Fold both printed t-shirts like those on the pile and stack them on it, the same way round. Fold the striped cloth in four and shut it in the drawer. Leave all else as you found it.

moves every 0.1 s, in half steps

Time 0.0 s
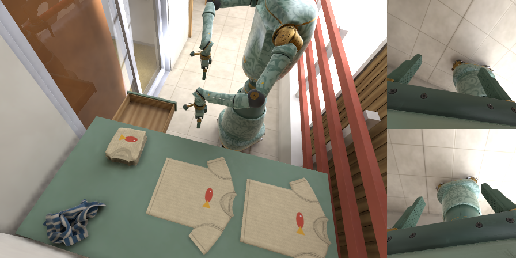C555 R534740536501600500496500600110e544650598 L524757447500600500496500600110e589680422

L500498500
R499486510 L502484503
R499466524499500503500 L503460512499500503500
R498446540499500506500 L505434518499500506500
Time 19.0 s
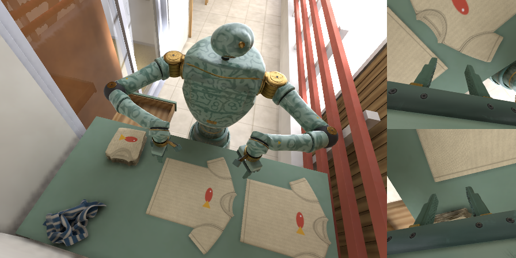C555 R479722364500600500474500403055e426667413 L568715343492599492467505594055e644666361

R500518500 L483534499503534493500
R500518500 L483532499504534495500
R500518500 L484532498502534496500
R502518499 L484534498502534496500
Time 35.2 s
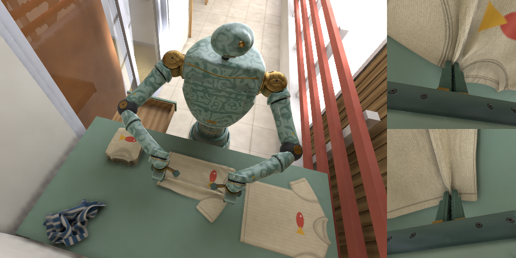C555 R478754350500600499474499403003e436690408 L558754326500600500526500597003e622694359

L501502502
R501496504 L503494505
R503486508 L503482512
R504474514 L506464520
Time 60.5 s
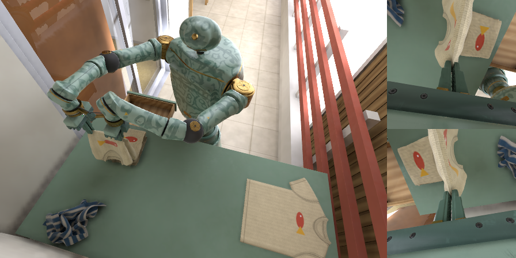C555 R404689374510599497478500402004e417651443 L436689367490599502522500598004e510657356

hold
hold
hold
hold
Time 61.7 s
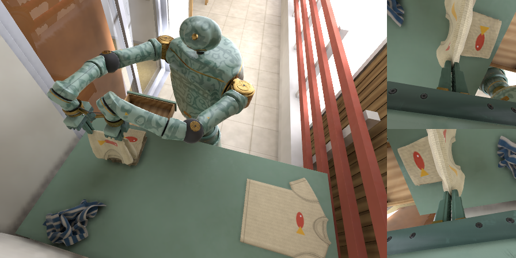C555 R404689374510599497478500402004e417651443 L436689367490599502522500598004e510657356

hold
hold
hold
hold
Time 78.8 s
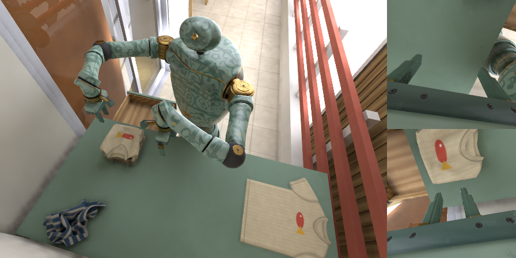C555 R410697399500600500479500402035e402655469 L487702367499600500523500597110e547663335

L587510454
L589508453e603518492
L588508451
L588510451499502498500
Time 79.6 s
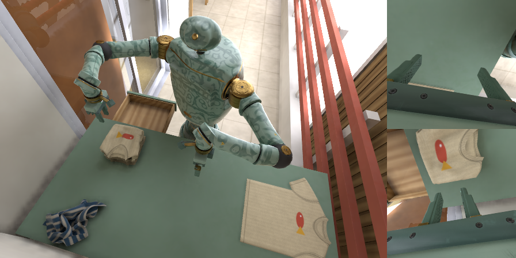C555 R410697399500600500479500402035e402655469 L524707347499600501525500597110e592667338

L584520454499502498500
L584522454
L583526455
L583528455
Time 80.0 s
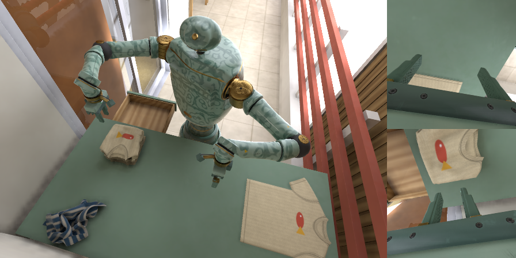C555 R410697399500600500479500402035e402655469 L542712337500600500526500597110e612665348

L581530456
L578534455
L578536455
L578536455
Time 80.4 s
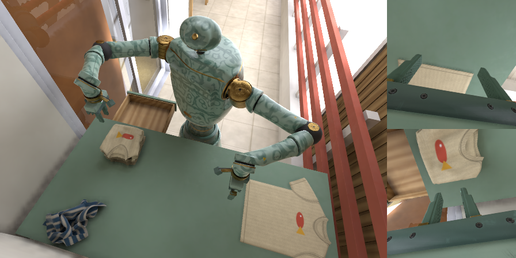C555 R410697399500600500479500402035e402655469 L560720327500600500526500597110e623659359

L578536455
L578536455
L579536457
L575534458
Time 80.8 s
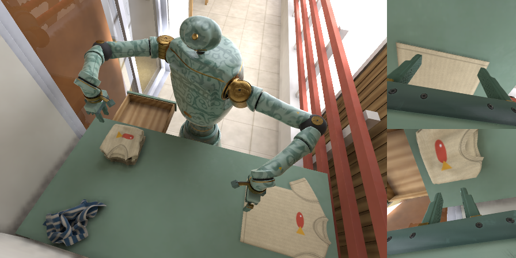C555 R410697399500600500479500402035e402655469 L577728317499600500526500597110e628656365

L561526465
L544518476
L524510489
hold
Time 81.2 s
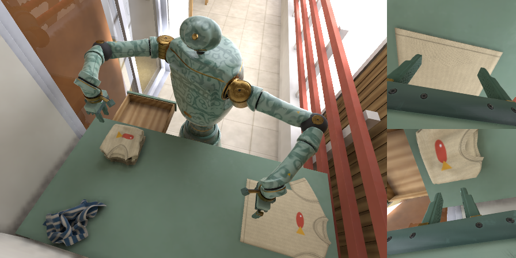C555 R410697399500600500479500402035e402655469 L585732313500600500526500597110e629655366

hold
L498498501502500499500
hold
hold
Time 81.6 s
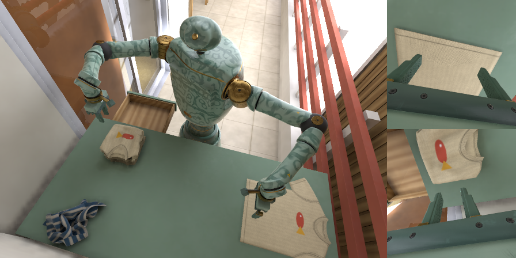C555 R410697399500600500479500402035e402655469 L584732313500600500526500597110e629655366

hold
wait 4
L497520499
L494544499
L493566500
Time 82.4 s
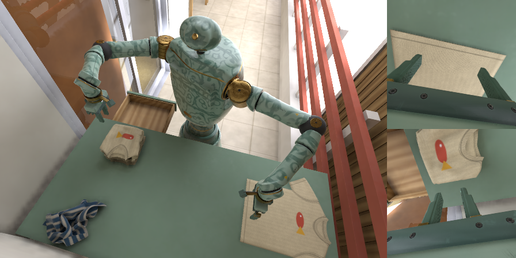C555 R410697399500600500479500402035e402655469 L583738312500600500526500597110e628657364

L491574501
L493564500
L496548501
L498530501
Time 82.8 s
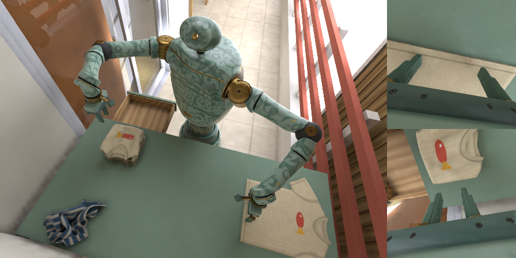C555 R410697399500600500479500402035e402655469 L582751312500600501526499597110e624661360

L498520501
L498514501
L501510502
hold
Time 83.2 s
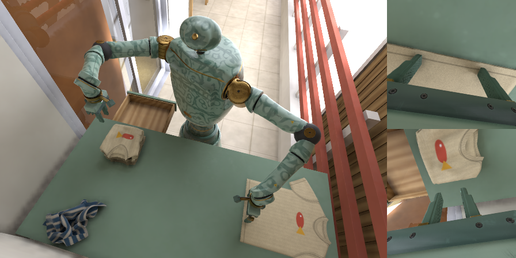C555 R410697399500600500479500402035e402655469 L582754312500600500526500597110e623662359

hold
hold
L486502504
L471502507
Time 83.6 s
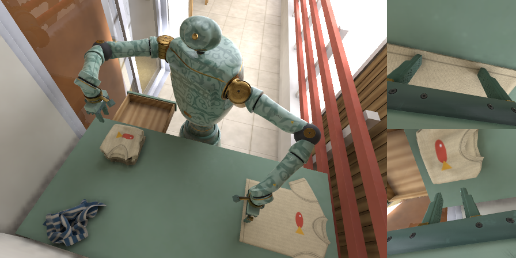C555 R410697399500600500479500402035e402655469 L580754313500600500526500597110e623662359

L456502513500500500500
L446502516
L442502517
L441502515
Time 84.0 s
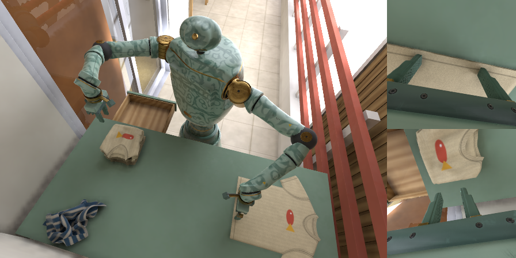C555 R410697399500600500479500402035e402655469 L569754316500600500526500597110e620665356

L442502517
L442502517
L442502517
L441502515
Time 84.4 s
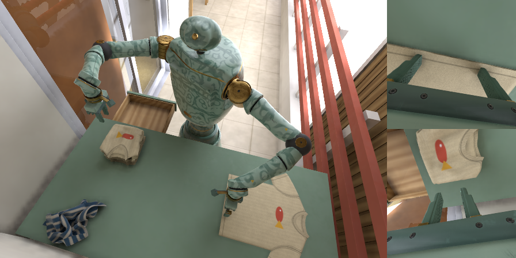C555 R410697399500600500479500402035e402655469 L557754319500600500526500597110e616669352

L441502515
L442502517e465514475
L442502517e466512477
L441504515
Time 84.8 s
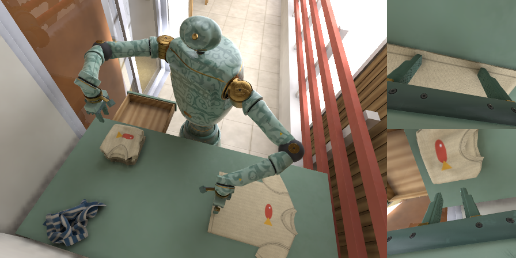C555 R410697399500600500479500402035e402655469 L545754322500600500526500597110e609672347

L442504517
L442502517
L442502517
L442504517
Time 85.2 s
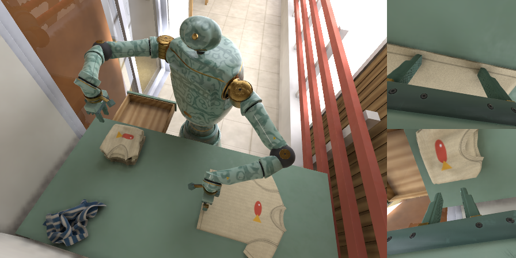C555 R410697399500600500479500402035e402655469 L534754325500600500526500597110e600676343

L442504517
L442504517
L442504517
L442504517
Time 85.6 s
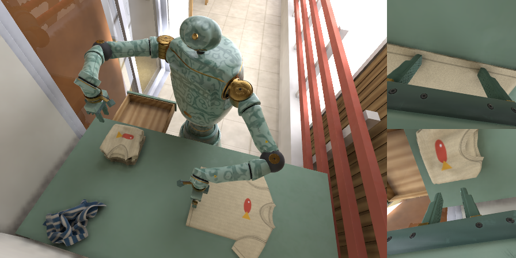C555 R410697399500600500479500402035e402655469 L522754328500600500526500597110e591680339

L442504517
L442504517
L442504517
L443504519
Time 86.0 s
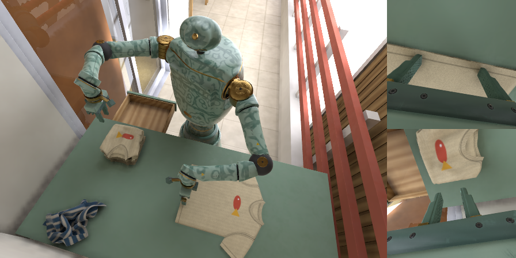C555 R410697399500600500479500402035e402655469 L508754332500600500526500597110e580683337

L442504517
L442504517
L442504517
L444504518
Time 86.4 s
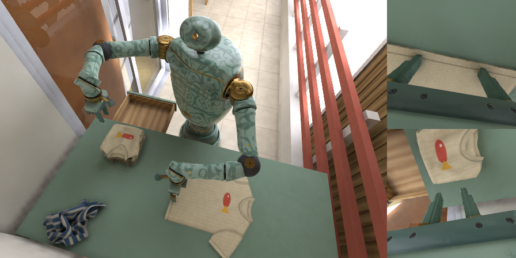C555 R410697399500600500479500402035e402655469 L496754335500600500526500597110e568685336

L454504514
L466504510
L483504507
hold
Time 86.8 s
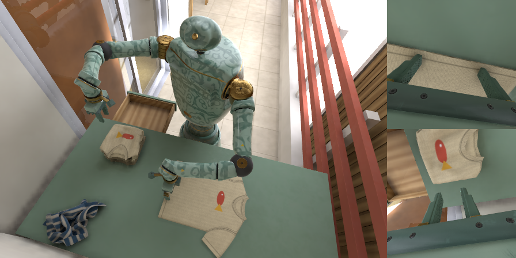C555 R410697399500600500479500402035e402655469 L490754337500600500526500597110e561686337

hold
R509514506500508500508 L499482503
R517532511499518498500 L499458503
R521544517499524498500 L496438508500506500500
